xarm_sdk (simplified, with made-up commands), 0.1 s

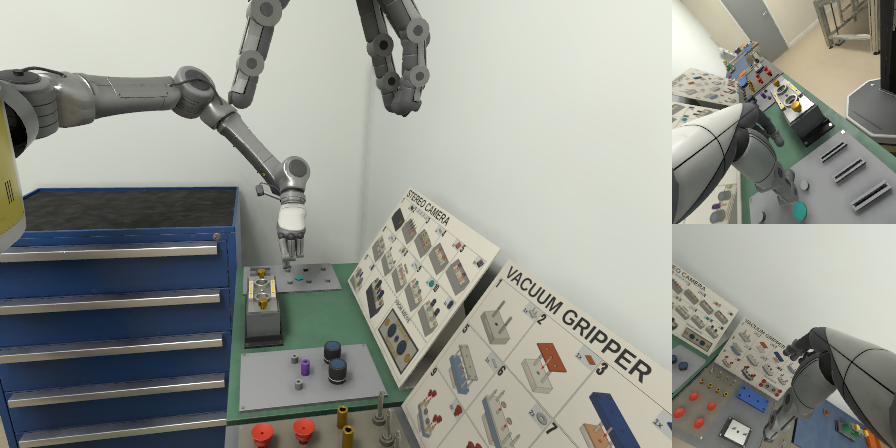R 569 -335 499, 0 0 -100, 100 0 0, 104, tips 9 -10 133, 25 112 135, 7 113 135, -11 113 131. L 590 295 70, 0 -1 -100, 7 100 -1, 24, tips 15 -21 123, 17 -75 124, 7 -47 81, -11 -43 72. Base. Camera 516 -672 509, 19 93 -32, 98 -18 4
right.set_servo_cartesian([569.1, -335.1, 499.0, -179.9, 0.0, 90.0])
right.set_gripper_position(850)
right.move_thumb(8.8, -10.0, 133.1)
right.move_index(24.9, 112.3, 134.9)
right.move_middle(6.5, 112.7, 135.3)
right.move_ring(-11.4, 113.1, 131.3)
left.set_servo_cartesian([589.6, 294.9, 69.9, -179.5, -0.1, 176.0])
left.set_gripper_position(195)
left.move_thumb(14.8, -21.2, 122.6)
left.move_index(17.2, -75.4, 123.6)
left.move_middle(6.7, -47.1, 80.7)
left.move_ring(-10.7, -43.3, 71.7)
base.move(0.0, 0.0, 0.0)

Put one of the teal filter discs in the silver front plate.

right.set_servo_cartesian([569.4, -335.1, 498.7, -179.8, 0.0, 90.0])
left.set_servo_cartesian([614.5, 331.8, 48.9, -180.0, -0.1, 174.5])
left.set_gripper_position(160)
left.move_thumb(15.8, -26.2, 122.6)
left.move_index(16.9, -74.9, 123.4)
left.move_middle(6.7, -47.0, 81.1)
left.move_ring(-10.7, -43.9, 71.4)
